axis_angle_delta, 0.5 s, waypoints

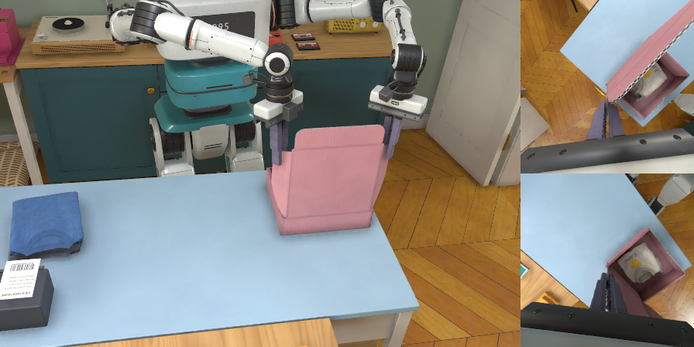R 521 46 1002, 12 3 -99, -47 88 -3, 6. L 572 325 1001, 6 -3 -100, -76 -65 -3, 6. Base. Camera 1492 -381 1788, -73 29 -62, 33 94 4

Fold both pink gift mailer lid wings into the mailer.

right position: -0.5 1.1 0.0; rotation: 0.07 -0.06 -1.00 16.8; gripper: 0.7
left position: -0.8 -1.0 0.0; rotation: -0.07 -0.04 1.00 16.6; gripper: 0.8
base: 0.0 0.0 0.0
